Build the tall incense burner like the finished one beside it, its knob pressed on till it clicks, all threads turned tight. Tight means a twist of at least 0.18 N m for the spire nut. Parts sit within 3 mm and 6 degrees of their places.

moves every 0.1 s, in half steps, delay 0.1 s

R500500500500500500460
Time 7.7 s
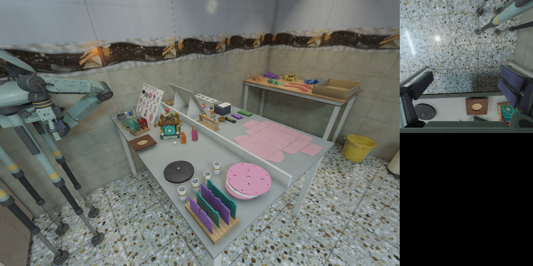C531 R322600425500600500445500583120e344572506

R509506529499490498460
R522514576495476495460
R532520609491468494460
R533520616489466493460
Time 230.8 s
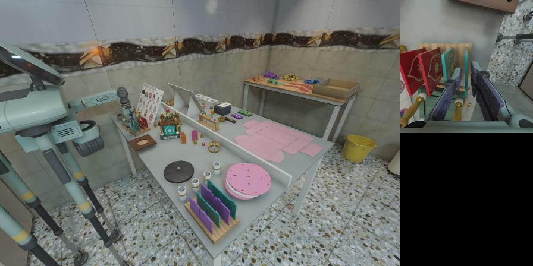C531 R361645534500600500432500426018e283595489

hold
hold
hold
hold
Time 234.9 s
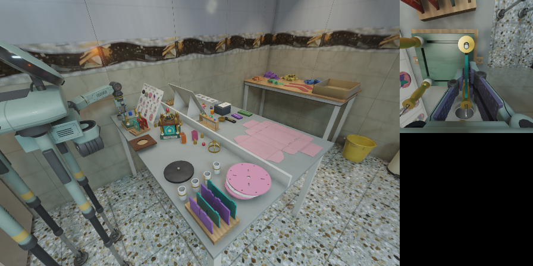C531 R334642570500600500420500440013e287596494

hold
hold
R500476500
R500432500
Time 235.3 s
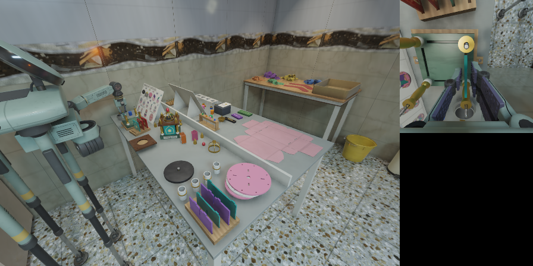C531 R334642570500600500420500440018e287596494

R503404497
R510406494500498500500
R529432485500496500500
R551466471500494500500
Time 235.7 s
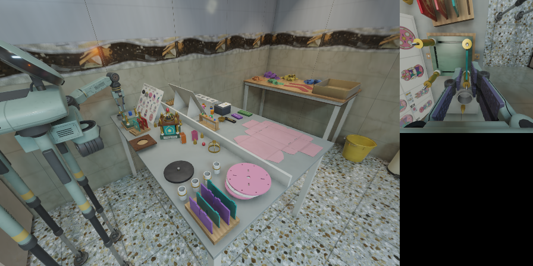C531 R335623569500600500421500439018e291588494

R572496460500490500500
R585518456500488500500
R591528451498488500500
R591530449498488500500
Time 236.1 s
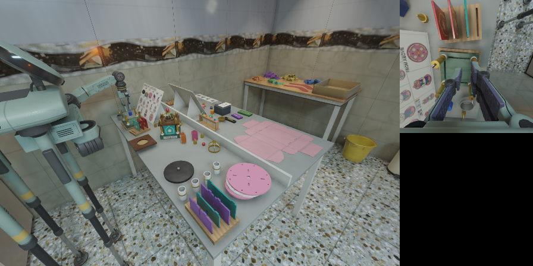C531 R351623560500600501425500434018e293585494

R589532448498488500500
R579534456500488500500
R560534468500490498500
R536530480
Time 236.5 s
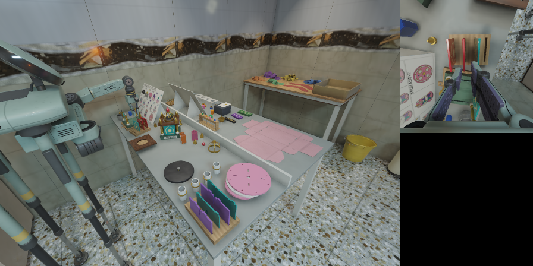C531 R369630550499600501432500427018e297585497

R517520490499498498500
R505508497
hold
hold
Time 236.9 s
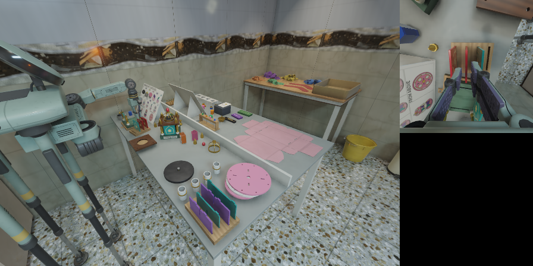C531 R373633548500600500433500426018e298586498

hold
R500524500
R500548500
R500554502e495516503
R500544500500502500500
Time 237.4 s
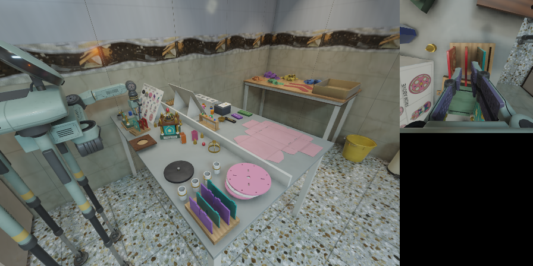C531 R373638548500600500433500426018e297589499

R500528500
R500516500500500500482
R500508500
R500504500
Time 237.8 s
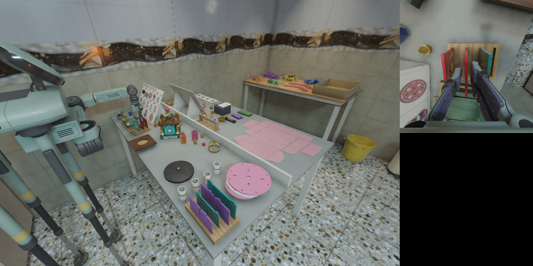C531 R373645548500600500432500426018e296591499

R500502500
hold
hold
hold
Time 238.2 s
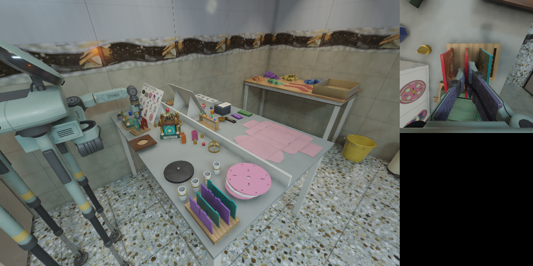C531 R373646548500600500432500426005e296591499

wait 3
R500502500
hold
hold
R500452500
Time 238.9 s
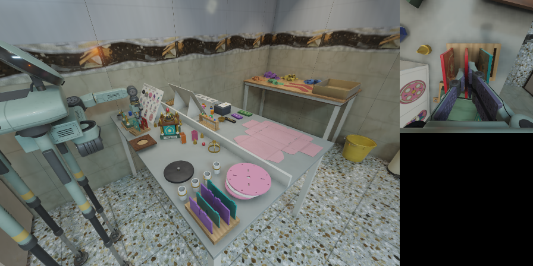C531 R373646548500600500432500426004e296591499

R500404502
R497388503500494500500
R494402507500484502500e516478502
R486428515500468502500e512490503
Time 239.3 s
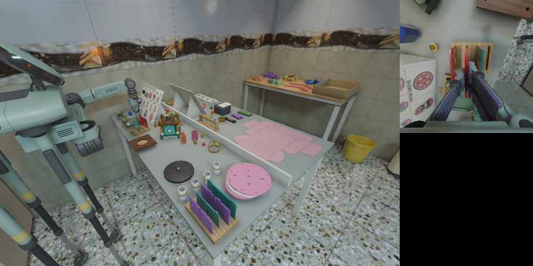C531 R372630548501600500434500425004e298584498

R478454523500454500500e506496501
R470470528500444500500e502498500
R470476530500438500500e502498500
R467480531502436500500e501502502
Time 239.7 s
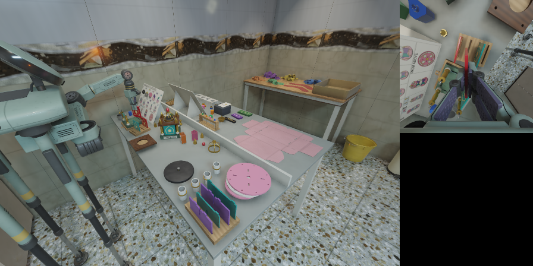C531 R368618553500600500461500408004e300583498

R467480531502436500500e503500503
R467480531500436500500e505500503
R469480531500436500500e507496504
R469480531500436500500e507496504
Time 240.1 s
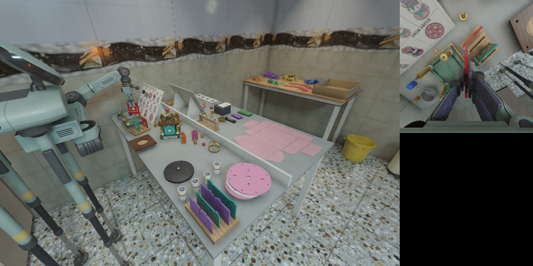C531 R361613559501600500508500400004e301583499

R470482530500438500500e509502506
R473498524500448502500e505502503
R481516520501460502500e497498497
R489526512502476500500e491500496
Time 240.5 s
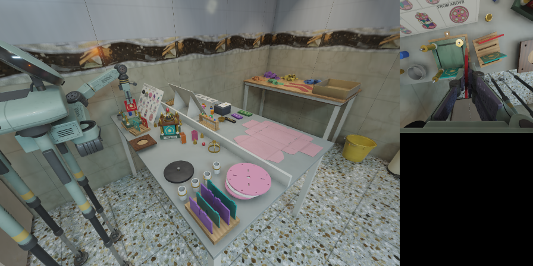C531 R355611566500600500550499413004e302583500

R493528504500488500500
R498518501
hold
hold
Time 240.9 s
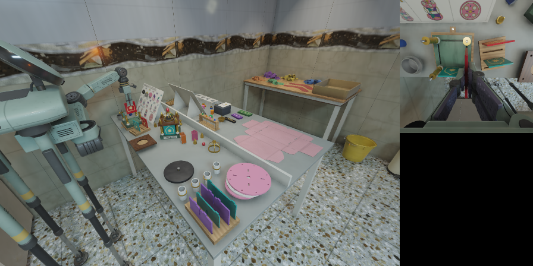C531 R353616567500600500560500420004e301584499

hold
R500528500
R500560500
R500576500
R500574500
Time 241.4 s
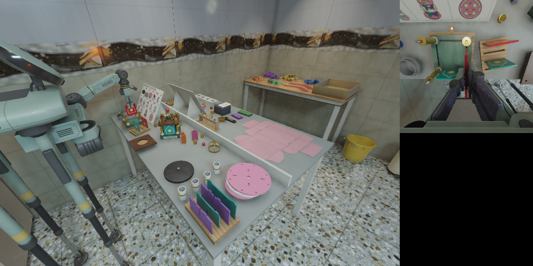C531 R353622567500600500560500420004e299587500

R500570500
R500560500
R500542500
R500528500
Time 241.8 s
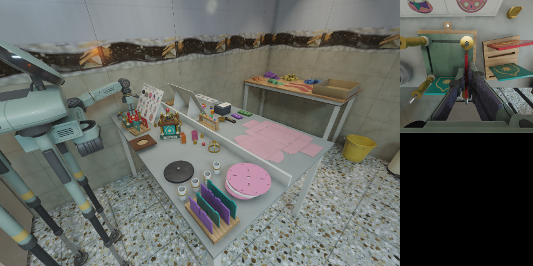C531 R353637567500600500560500420004e295594500

R500518500
R500510500
R500504500
hold
